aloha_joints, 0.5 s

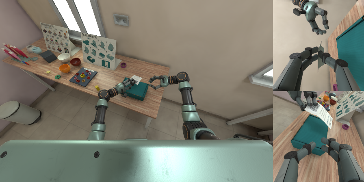R joints 17 10 85 62 -83 -2, 569 -118 154, 26 79 -56, 95 -10 31, 13, tips 0 -16 145, 12 15 146, -12 14 147. L joints 0 -5 95 75 -56 -81, 550 19 189, 57 -81 -10, -6 8 -99, 0, tips 0 6 145, 12 -7 146, -12 -6 147. Torso joints 740. Base. Head 0 57. Camera 121 -3 738, 54 0 -84, 0 -100 0
[-0.006, -0.081, 1.652, 1.317, -0.979, -1.411, 0.00, 0.000, 0.006, 0.145, 0.012, -0.007, 0.146, -0.012, -0.006, 0.147, 0.297, 0.167, 1.490, 1.086, -1.442, -0.030, 0.10, 0.000, -0.016, 0.145, 0.012, 0.015, 0.146, -0.012, 0.014, 0.147, 0.740, 0.000, 0.000, 0.000, 0.000, 1.001]

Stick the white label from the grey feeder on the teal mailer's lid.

[-0.007, -0.080, 1.653, 1.317, -0.979, -1.411, 0.00, 0.000, -0.005, 0.139, 0.012, 0.004, 0.141, -0.012, 0.002, 0.143, 0.296, 0.168, 1.491, 1.086, -1.443, -0.029, 0.11, 0.000, -0.016, 0.145, 0.012, 0.015, 0.146, -0.012, 0.015, 0.147, 0.740, 0.000, 0.001, 0.000, 0.000, 1.001]
